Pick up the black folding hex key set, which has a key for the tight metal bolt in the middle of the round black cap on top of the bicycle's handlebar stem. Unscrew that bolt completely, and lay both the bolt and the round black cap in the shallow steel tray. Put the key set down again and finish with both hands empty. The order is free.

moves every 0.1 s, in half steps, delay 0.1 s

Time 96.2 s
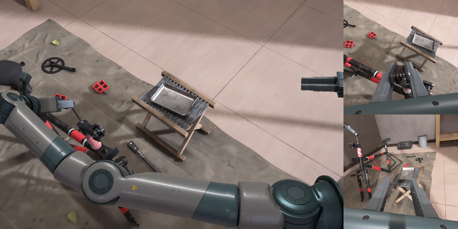C554 R631753470406526524531533589045e722771383 L413728424529573561595470491028e462689336

L500514497
L500514500
L500514500500502500500
hold
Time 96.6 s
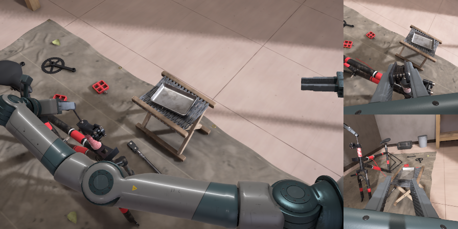C554 R631753470406526523531533589045e722771383 L414730424529573561595471490028e462690334

hold
hold
L497506500495488503500
L497504500491476504500
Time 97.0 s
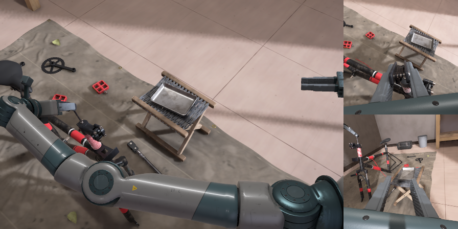C554 R631753470406526524531533589045e722771383 L414730424530573561595471489028e462690335

L498504497484456509500
L499504496481444511500
L500504497479434512500
L502504496479430515500
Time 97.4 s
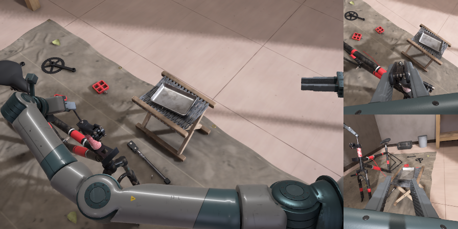C554 R631753470406526524531533589045e722771383 L414730424516578560596474509028e461688322

L502504499478428514500
L502504499478428514500
L502506499478428511500
L500504500478428511500
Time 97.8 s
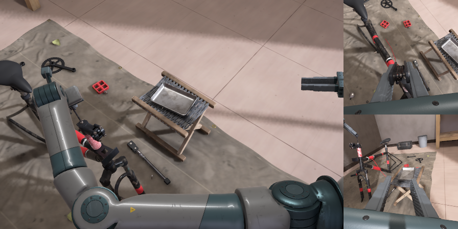C554 R631753470406526524531533589045e722771383 L415730423487585551586485548028e461684314

L500504500478428511500
L501504502479426512500e502526582
L501504502479426512500
L501504502478426514500
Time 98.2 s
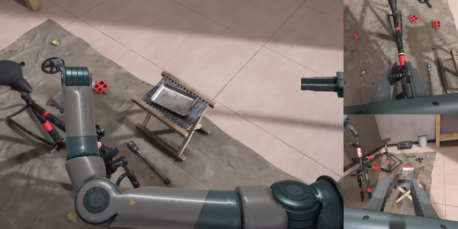C554 R631753470406526523531533589045e722771383 L416730423465588530561498579028e461687323

L501504502478426511500e519520619
L501504502478426511500
L501504502479426512500
L502504503479426512500
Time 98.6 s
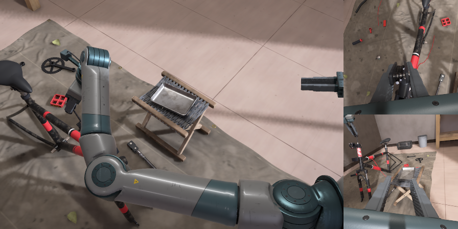C554 R631753470406526524531533589045e722771383 L416730423452588503525511596028e464691341

L502504503479426512500
L502506503479426512500
L502506503483436510500
L503504505486450508500
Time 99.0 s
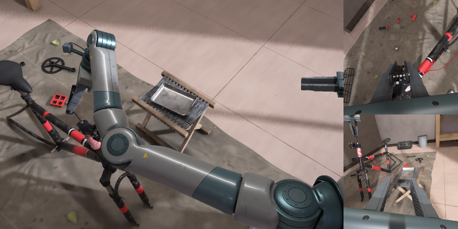C554 R631753470406526524531533589045e722771383 L416730424451583473484523596028e471692363

L502504503492470506500
L500500503
L495494503498494501500
L493486505500500500500
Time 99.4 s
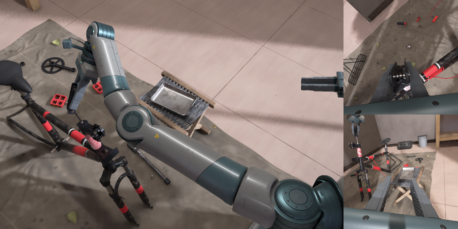C554 R631753470406526524531533589045e722771383 L417729424456579457463527589028e479691377

L492486506505516497500
L492490503509532496500
L492496499514552492500e438506389
L495500496517564490500
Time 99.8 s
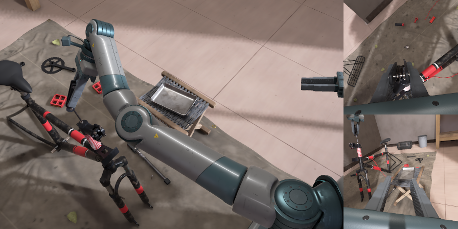C554 R631753470406526524531533589045e722771383 L416727425454580461469526591028e477690374

L496500498520572486500
L498500497521574485500
L496500498521576485500
L496500498522576486500
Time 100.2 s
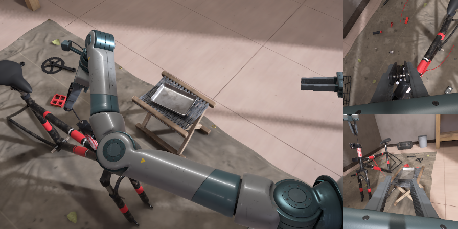C554 R631753470406526523531533589045e722771383 L415726424449585488505517598028e467691353

L494500499522576486500
L493500500522576486500
L494500502522576486500
L494500502524576485500
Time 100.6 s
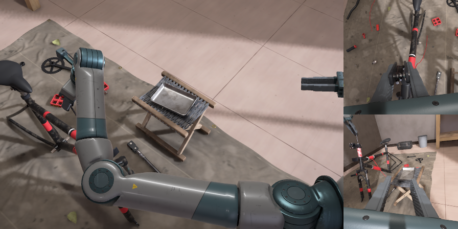C554 R631753470406526523531533589045e722771383 L414726424457588518545505589028e462689333

L494502502524576485500
L494502502524576485500
L492502503525574487500
L492502503527574486500
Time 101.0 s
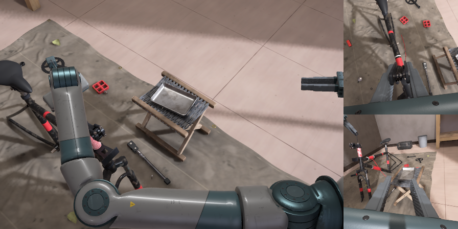C554 R631753470406526523531533589045e722771383 L414726424477588542578490562028e461685319

L490504503527574486500
L490504503525572487500
L492504503522564489500
L496504505519554492500
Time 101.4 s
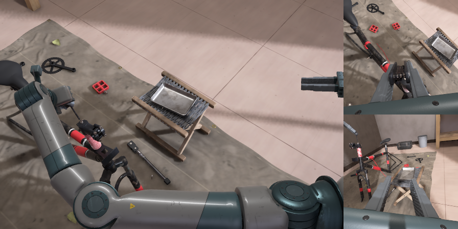C554 R631753470406526524531533589045e722771383 L413726424505581558594477524028e461686320

L500506503514538495500
L500508503508524497500
hold
L498506501
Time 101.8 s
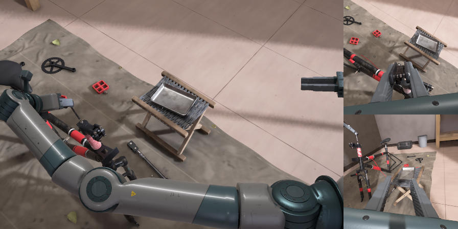C554 R631753470406526524531533589045e722771383 L413726424524575562596472498028e462689331

hold
hold
hold
L498508501500506497500
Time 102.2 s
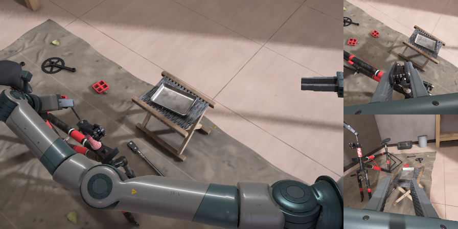C554 R631753470406526524531533589045e722771383 L413727424525575561596472496028e462689332

L500514500502512496500
L501518502502514496500
L503520500
L502516499
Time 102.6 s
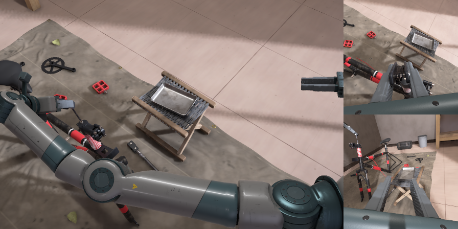C554 R631753470406526524531533589045e722771383 L413728424530574561595470490028e463690337

L502514499
L500512500
L500512500
L500512500
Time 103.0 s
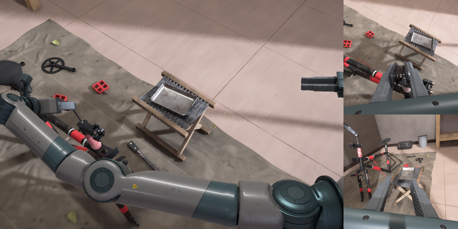C554 R631753470406526524531533589045e722771383 L414730424530574560595470489028e463690337

hold
hold
hold
L497506500495488503500
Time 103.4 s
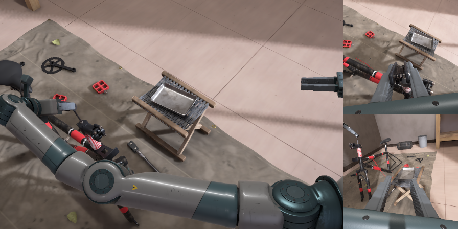C554 R631753470406526524531533589045e722771383 L414730424530574560595470489028e463691336

L497504500491476504500
L498504497486458508500
L499504498483446510500
L502504499480436514500
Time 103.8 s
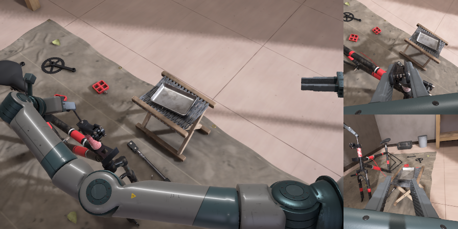C554 R631753470406526523531533589045e722771383 L414730424520578560596472504028e461690328

L502504499479432515500
L502504499479430515500
L502506499479428512500
L502506499479428512500
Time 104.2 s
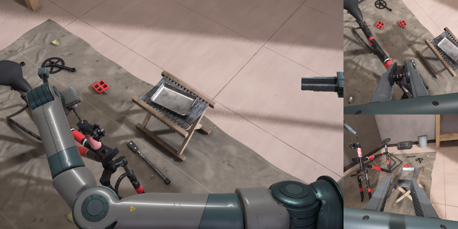C554 R631753470406526524531533589045e722771383 L415730423491585553589483542028e461685316

L502504499479428512500
L500504500478428514500e499522560
L500504500478426514500
L500506503478426514500
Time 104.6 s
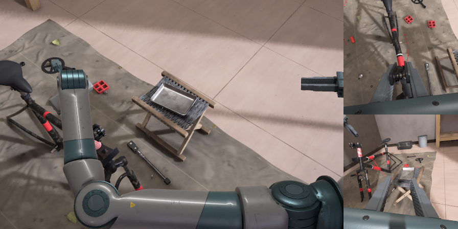C554 R631753470406526523531533589045e722771383 L415730423467588534566495575028e461686319

L501506502479426512500
L501504502479426512500e518522618
L501504502479426512500
L501504502478426514500
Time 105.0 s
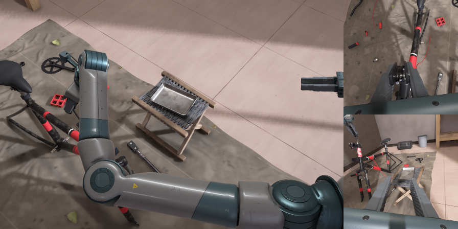C554 R631753470406526524531533589045e722771383 L416729423452588507531509595028e463691336

L502504503478426514500
L502504503479426512500
L503506505479426512500
L503504505483436510500
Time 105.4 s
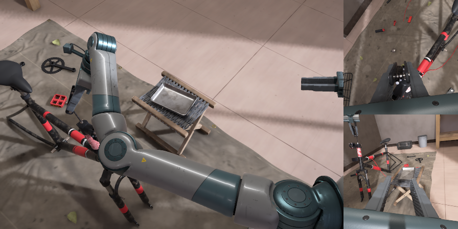C554 R631753470406526524531533589045e722771383 L416729424450583477490521597028e469693357

L503504505485448510500
L502502503490468507500
L500500503
L498494504
